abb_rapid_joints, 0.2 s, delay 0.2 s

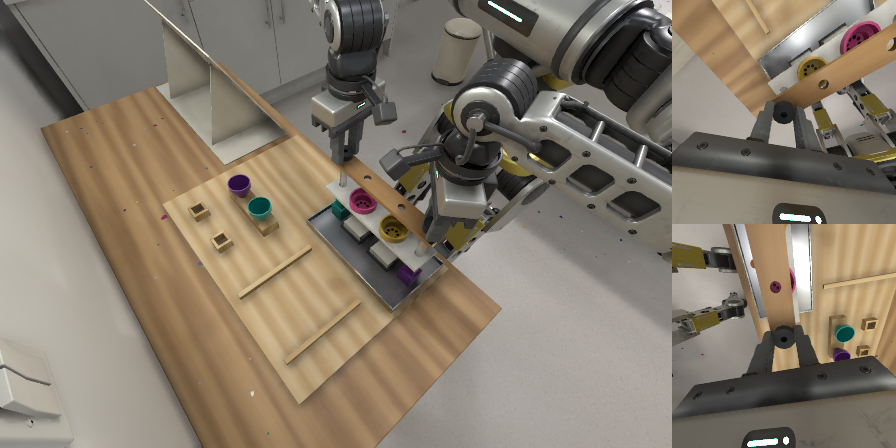R joints 99 12 -93 93 -81 88 154, 407 20 1003, 0 0 -100, 96 28 0, 28. L joints 89 58 -79 122 95 -99 -149, 363 215 1005, 0 0 -100, -56 -83 0, 28. Torso joints 415. Base. Camera 627 380 1398, -28 -49 -83, -89 46 3
T_ROB_R: MoveAbsJ [99.4,11.5,-93.0,92.8,-80.7,88.3,154.4], vmax, fine, tool0;
T_ROB_R: g_MoveTo 28.2;
T_ROB_L: MoveAbsJ [88.9,57.7,-79.3,122.4,94.8,-98.8,-148.9], vmax, fine, tool0;
T_ROB_L: g_MoveTo 28.1;
Set_torso [415.3];
Set_base [0.0,0.0,0.0];

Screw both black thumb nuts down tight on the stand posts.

T_ROB_R: MoveAbsJ [98.1,11.5,-91.3,92.6,-81.8,89.8,114.3], vmax, fine, tool0;
T_ROB_R: g_MoveTo 40.2;
T_ROB_L: MoveAbsJ [89.4,57.8,-79.4,122.4,95.3,-98.8,-108.3], vmax, fine, tool0;
T_ROB_L: g_MoveTo 40.1;
